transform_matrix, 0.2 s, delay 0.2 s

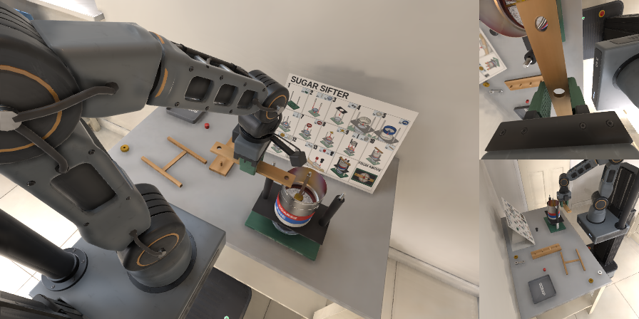R 305 -103 286, 0 1 -100, -100 1 0, 31. Base. Camera -36 -217 741, 57 25 -78, 45 -89 5
matrix: -0.013 -1.000 0.002 0.305 -1.000 0.013 0.010 -0.103 -0.010 -0.002 -1.000 0.286; gripper: 0.031
base: 0.000 0.000 0.000

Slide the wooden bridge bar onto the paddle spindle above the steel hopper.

matrix: -0.018 -1.000 0.000 0.321 -1.000 0.018 0.003 -0.184 -0.003 0.000 -1.000 0.300; gripper: 0.000
base: 0.000 0.000 -0.001
